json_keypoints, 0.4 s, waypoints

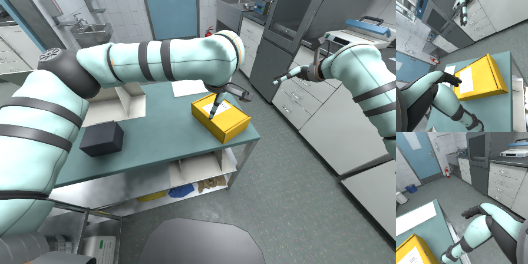R 653 -234 1063, 18 77 -61, 86 -43 -28, 81, tips 12 -10 103, 17 86 105, 4 89 105. L 488 -8 1053, -5 16 -99, -96 26 9, 81, tips 12 10 103, 18 -90 104, 4 -90 105. Base. Camera 151 8 1343, 62 8 -78, 11 -99 -2
{"right": {"points": [630.6, -326.4, 1136.4, 609.5, -212.4, 1077.3, 695.8, -255.5, 1049.0], "thumb": [12.5, -10.1, 103.2], "index": [17.3, 86.0, 105.2], "middle": [3.8, 89.3, 104.7]}, "left": {"points": [494.1, -27.7, 1171.0, 439.6, 4.7, 1057.4, 536.3, -21.6, 1048.1], "thumb": [12.5, 10.4, 103.0], "index": [17.7, -89.5, 104.0], "middle": [3.6, -89.9, 105.1]}, "base": [0.0, 0.0, 0.000]}

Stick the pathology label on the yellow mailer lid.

{"right": {"points": [631.0, -326.9, 1135.8, 609.9, -212.9, 1076.8, 696.3, -256.0, 1048.3], "thumb": [12.5, -10.2, 103.2], "index": [17.4, 88.8, 104.0], "middle": [3.8, 89.5, 104.7]}, "left": {"points": [483.5, -24.7, 1176.7, 427.5, 8.2, 1063.9, 524.1, -17.8, 1053.2], "thumb": [12.5, 10.8, 102.8], "index": [17.7, -89.6, 104.4], "middle": [3.3, -89.3, 104.9]}, "base": [0.1, 0.0, 0.000]}
